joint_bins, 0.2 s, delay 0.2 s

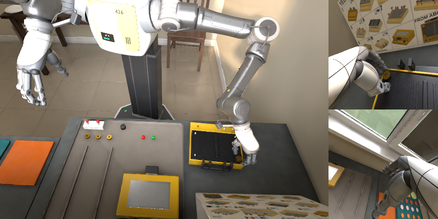R joints 106 40 -67 98 -104 94 -100, 561 38 442, 0 0 -100, 100 0 0, 104, tips 9 -10 133, 25 112 135, 7 113 135, -11 113 131. L joints -30 84 -8 116 25 -56 98, 399 655 66, 0 0 -100, -62 -78 0, 32, tips 15 -28 134, 26 -78 135, 7 -74 135, -11 -44 69. Torso joints 722. Base. Camera 856 467 836, -61 -20 -77, -30 95 0

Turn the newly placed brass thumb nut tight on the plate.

128 128 128 128 128 128 128 255 128 128 128 128 128 128 128 128 128 128 128 128 132 127 126 129 130 120 132 73 128 128 128 128 129 127 128 128 128 128 128 128 128 128 128 128
